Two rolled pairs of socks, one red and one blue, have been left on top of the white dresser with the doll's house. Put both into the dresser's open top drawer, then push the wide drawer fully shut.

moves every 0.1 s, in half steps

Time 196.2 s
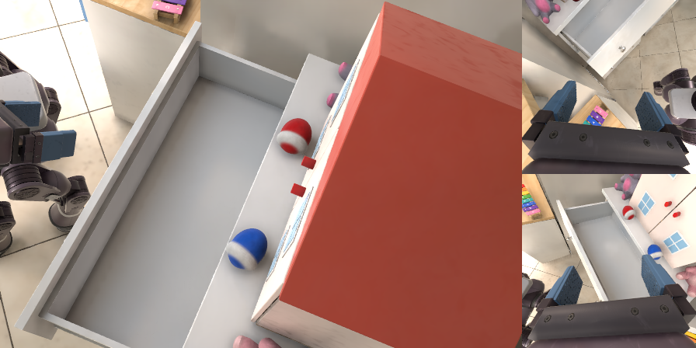C565 R443664334570555546569464437094e375715291 L433680475549563440413540471094e390715558

hold
R510500497502506501500
R523502492505518504500
R535504488508528507500
R543504485509534510500
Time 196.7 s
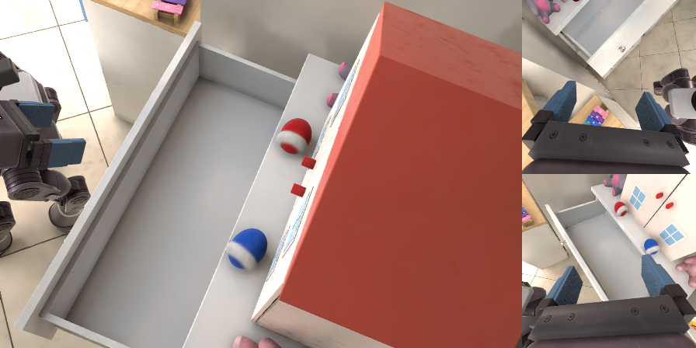C565 R448664332574556538561469427094e375712290 L433680475549563440413540471094e390715558

R548506482509538510500
R550508481510538508500
R550510481510538508500
R550512481512538509500
R552516482512538509500
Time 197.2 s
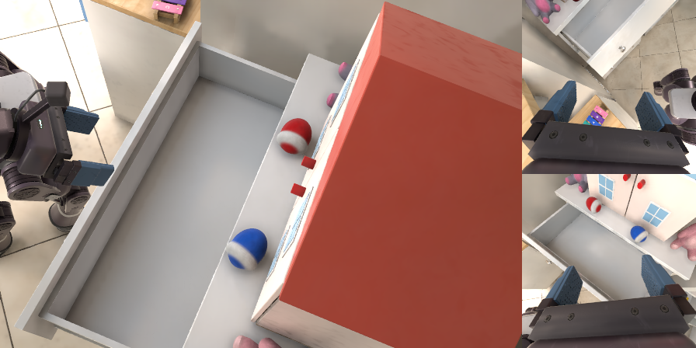C565 R461667327578560517535481408094e376704287 L433680475549563440413540471094e390715558

R555520481509538510500
R560524479509538510500
R563526478509538510500
R567534477510538508500
R572542475510538508500
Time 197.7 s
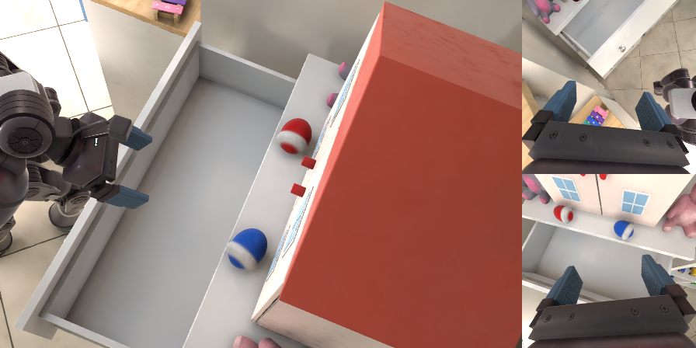C565 R478674322575566496503491400094e383695285 L433680475549563440413540470094e390715558

R579554473510536508500
R584564473510532508500
R584572473508528507500
R583576475506524507500
R582578477506522507500
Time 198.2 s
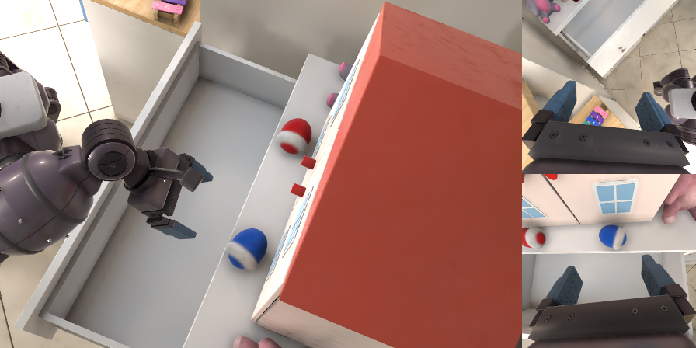C565 R499692315567572483477498403094e394690286 L433680475549563440413540470094e390715558

R581578476505520504500e552484510
R572568477505518504500e548484510
R557554482503514503500e539484509 Le498500499
R536532491504508501500
R512510496
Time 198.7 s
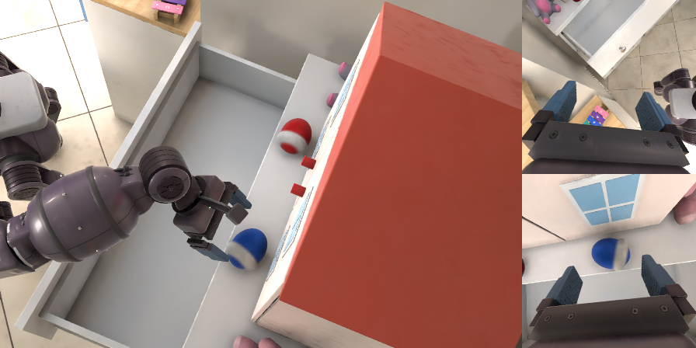C565 R513705310563574477465500406094e405686288 L433679475549563440413540471094e391715558

R501504498500500500500
hold
hold
hold
hold
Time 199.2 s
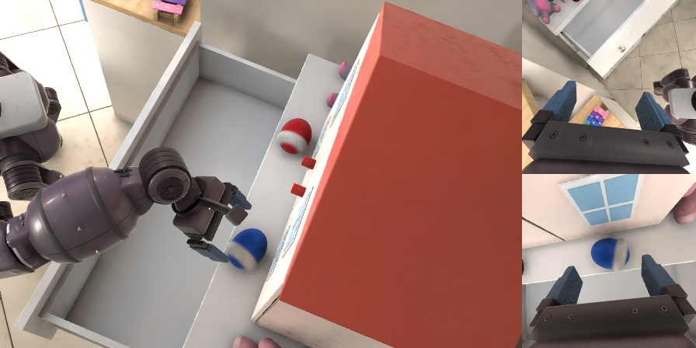C565 R513705310563574477466500406094e406686288 L433680475549563440413540471094e390715558

R498500499
hold
hold
hold
hold
R517520494
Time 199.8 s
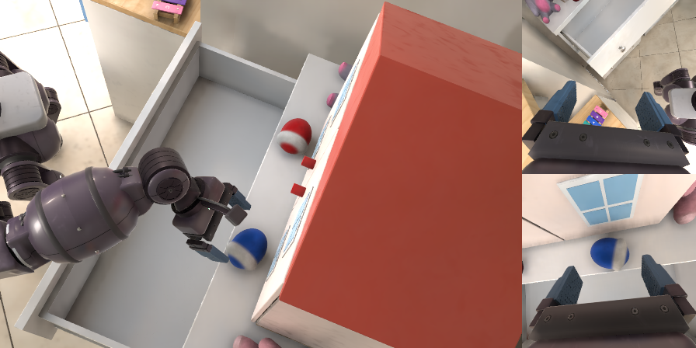C565 R513705310563574477466500406094e405687288 L433680475549563440413540471094e390715558

R533538487499500497500
R543552485
R543552485500500496460
R538546485500500496460
R530538488500500496460
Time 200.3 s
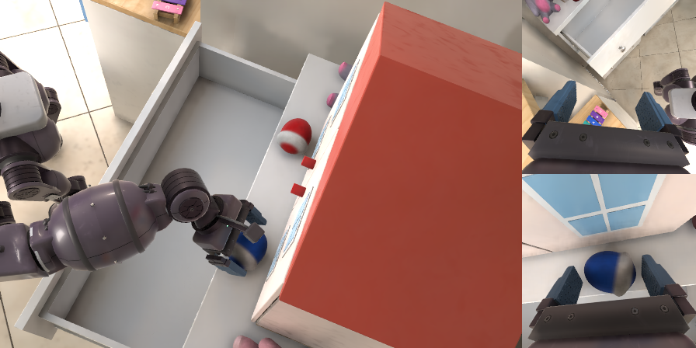C565 R523717307565573476466500406094e411687289 L433680475549563440413540471094e390715558

R519522495
hold
R500500500500500500469
R498500499
hold
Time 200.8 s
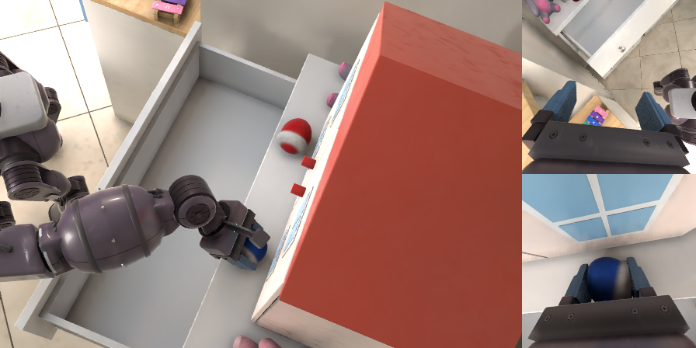C565 R525719306565572476466500406053e412688290 L433680475549563440413540471094e390715558

hold
hold
R500500500500500500496
hold
R502502501
R504502501
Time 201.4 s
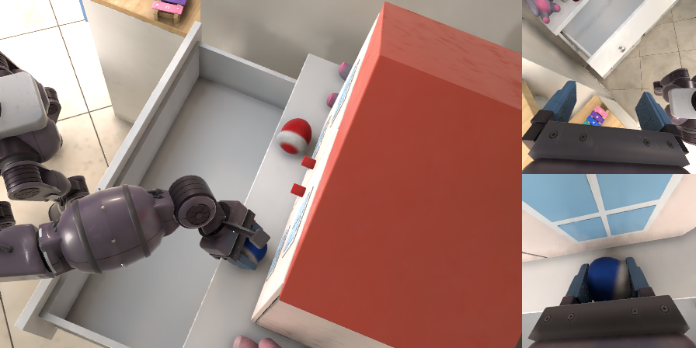C565 R525719306565572476466500406051e412688290 L433680475549563440413540471094e390715558

hold
R502500501500500500496
R500500500500500500509
R497496503500500500497
R483474510499498502500
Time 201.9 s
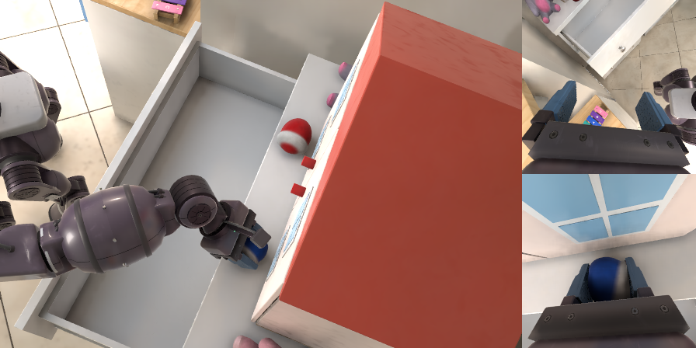C565 R526720306565572476466500406050e412688290 L433680475549563440413540471094e390715558

R464454525501494503500
R444460549502484507500e466494489
R433480570503474510497e462496487
R437496572502474512497e469504492 Le500500500
R449502559503478510500e478510496
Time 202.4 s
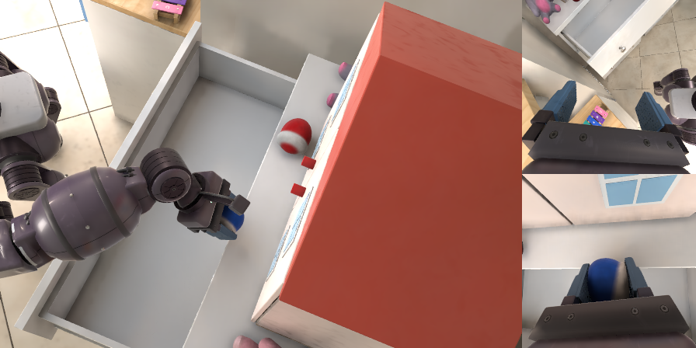C565 R512712319564576487480500402049e405687288 L433679475549563440413540471094e389715558

R472508534502486507500e488506497 Le508504501
R492502514
hold
R496502499
hold
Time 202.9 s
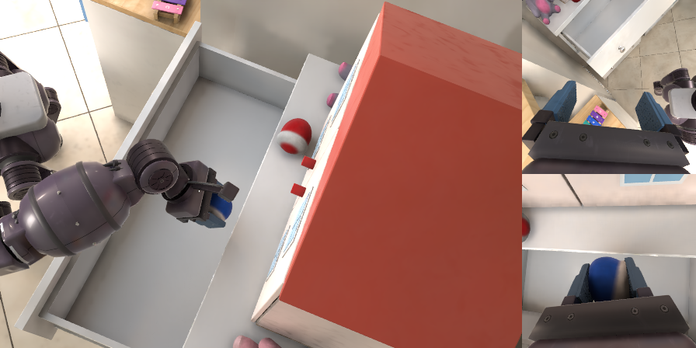C565 R508713323562578491486500401048e403688287 L433680475549563440413540471094e390715558

hold
R496496499
hold
hold
hold
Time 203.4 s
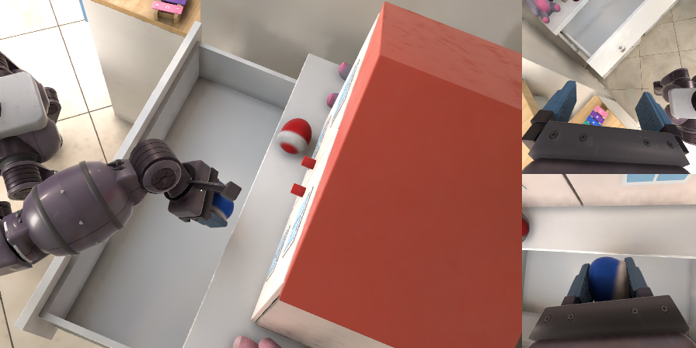C565 R509713323562578491486500401048e403688287 L433680475549563440413540470094e390716558

hold
R498498499
hold
hold
hold
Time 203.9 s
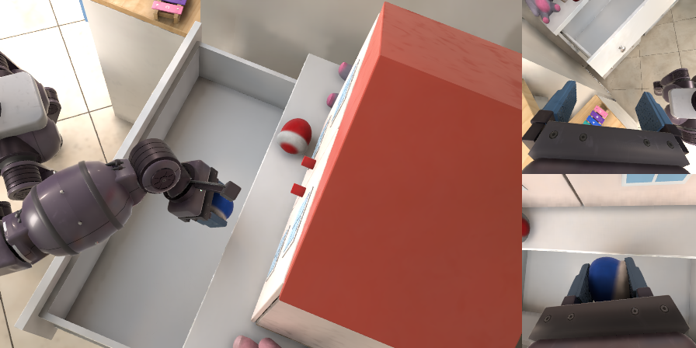C565 R508713323562578491486500401048e403688287 L433680475549563440413540471094e390716558

R494518526500492506500
R488536551499484513500
R484550573499476519500
R480558578500474522500
R480566578501474520500
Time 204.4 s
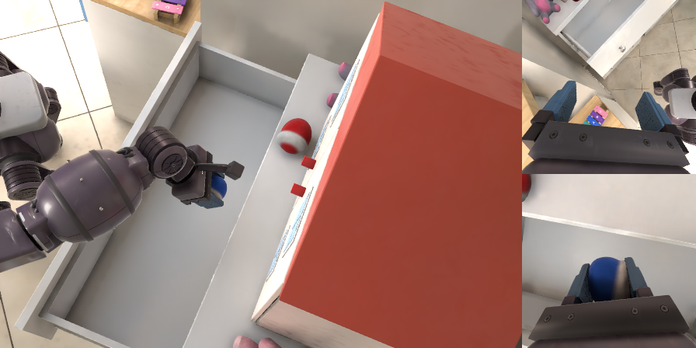C565 R505724338552586500503499400048e408685288 L433680475549563440413540471094e390715558

R483576571502476518500e542476514
R486586557500480515500e542476514
R489594543499484513500e538482513
R492600525e535496514
R496602511501496503500
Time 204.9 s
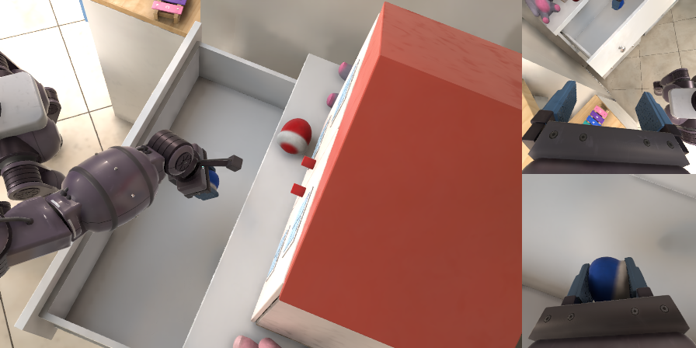C565 R502748350542590506516499401048e419681292 L433680475549563440413540470094e391716558

R500592504
R499578502502500501540
R498564499502500501540
R499552502500500500540
R500528500500500500540
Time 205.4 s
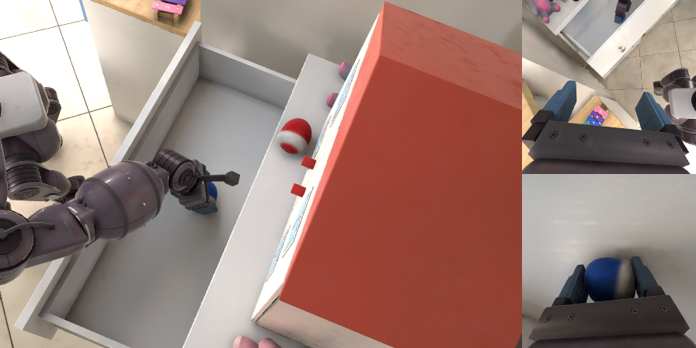C565 R502765351542591507517500401073e423688294 L433680475549563440413540470094e391716558

R500508500500500500528
hold
hold
hold
hold
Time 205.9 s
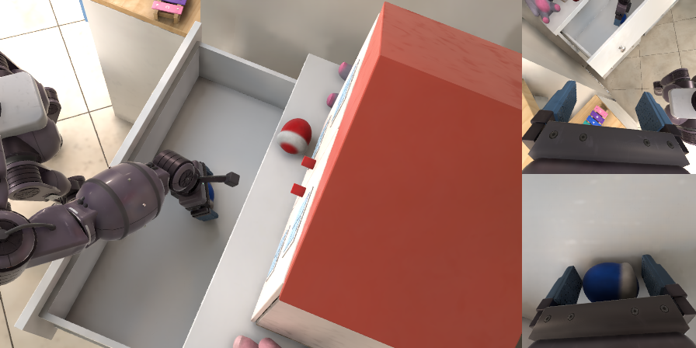C565 R502765350542591507517500401094e423689295 L433680475549563440413540471094e391716558

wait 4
R500502500
hold
hold
hold
R500498500 Le491496501
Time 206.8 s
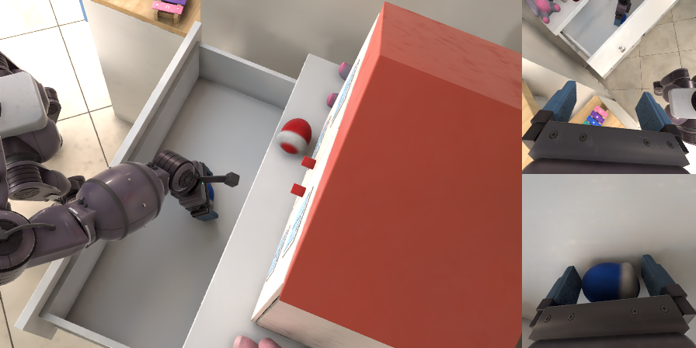C565 R502766350542591507517500401094e423690295 L433680475549563440413540471094e391716558

R502490501e492506499 L498492499e486484503
R502478501501500498500e486510497 L496478499501500498500e478464506
R501466498501500498500e480506496 L494464498e471450508
R503456499501500498500e480500496 L494456498501500498500e462438504
R500448500501500498500e481492499 L496448499501500498500e458432503
